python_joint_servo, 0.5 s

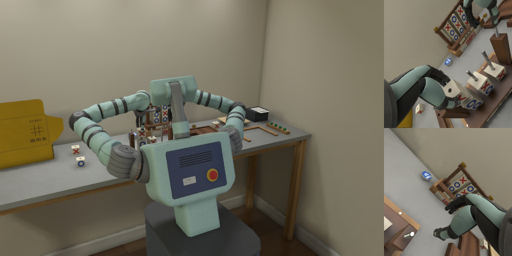R joints 102 71 -54 108 105 -107 95, 607 -190 952, 0 0 -100, 100 -2 0, 48, tips 13 9 105, 18 69 106, 4 69 105. L joints 118 48 -64 109 108 -113 115, 546 12 956, 0 0 -100, -99 14 0, 34, tips 12 -16 104, 18 -61 105, 3 -62 105. Torso joints 93. Base. Camera -930 544 1526, 82 -46 -34, -48 -88 2
right.servo_j([1.782, 1.231, -0.937, 1.889, 1.825, -1.870, 1.660])
right.gripper.move(0.048)
right.move_thumb(0.013, 0.009, 0.105)
right.move_index(0.018, 0.069, 0.106)
right.move_middle(0.004, 0.069, 0.105)
left.servo_j([2.055, 0.845, -1.121, 1.906, 1.893, -1.973, 2.002])
left.gripper.move(0.034)
left.move_thumb(0.012, -0.016, 0.104)
left.move_index(0.018, -0.061, 0.105)
left.move_middle(0.003, -0.062, 0.105)
torso.move(0.093)
base.move(0.000, 0.000, 0.000)

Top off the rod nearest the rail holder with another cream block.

right.servo_j([1.780, 1.231, -0.937, 1.889, 1.824, -1.869, 1.660])
left.servo_j([2.004, 0.833, -1.121, 1.929, 1.843, -1.969, 2.015])
left.gripper.move(0.019)
left.move_thumb(0.012, -0.021, 0.104)
left.move_index(0.018, -0.057, 0.105)
left.move_middle(0.003, -0.060, 0.105)
